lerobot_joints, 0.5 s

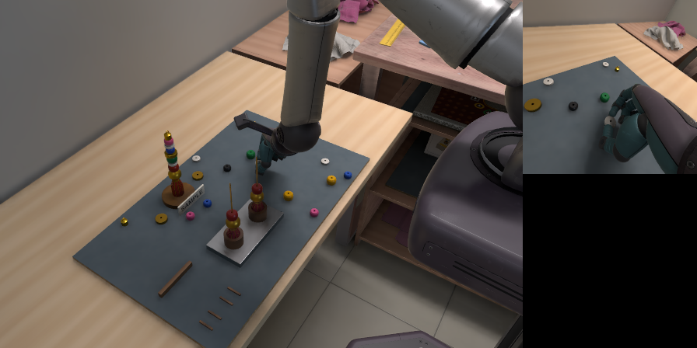R joints 0 69 -1 106 34 -37 28, 549 -53 800, 28 19 -94, 56 -83 0, 7, tips 18 31 106, 18 61 108, 6 44 69, -9 40 61, -20 39 54. Torso joints 801. Base. Camera 60 566 1512, 45 -58 -68, -79 -61 -1
{"j1.pos": -0.3, "j2.pos": 69.2, "j3.pos": -1.2, "j4.pos": 106.3, "j5.pos": 33.9, "j6.pos": -36.9, "j7.pos": 28.5, "grip.pos": 7, "thumb_x.pos": 17.9, "thumb_y.pos": 30.9, "thumb_z.pos": 106.4, "index_x.pos": 18.2, "index_y.pos": 61.3, "index_z.pos": 108.0, "middle_x.pos": 6.3, "middle_y.pos": 43.8, "middle_z.pos": 68.9, "ring_x.pos": -9.4, "ring_y.pos": 40.1, "ring_z.pos": 61.0, "little_x.pos": -20.4, "little_y.pos": 39.1, "little_z.pos": 54.5, "t1.pos": 800.6, "forward.pos": 0.0, "left.pos": 0.0, "turn_left.pos": 0.0}

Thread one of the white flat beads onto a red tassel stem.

{"j1.pos": -8.1, "j2.pos": 49.2, "j3.pos": -0.2, "j4.pos": 126.3, "j5.pos": 43.7, "j6.pos": -37.8, "j7.pos": 26.2, "grip.pos": 0, "thumb_x.pos": 18.0, "thumb_y.pos": 34.3, "thumb_z.pos": 104.9, "index_x.pos": 19.2, "index_y.pos": 56.3, "index_z.pos": 105.9, "middle_x.pos": 6.3, "middle_y.pos": 44.3, "middle_z.pos": 65.5, "ring_x.pos": -10.1, "ring_y.pos": 41.8, "ring_z.pos": 57.9, "little_x.pos": -21.3, "little_y.pos": 40.8, "little_z.pos": 52.3, "t1.pos": 800.6, "forward.pos": 0.0, "left.pos": 0.2, "turn_left.pos": 0.0}
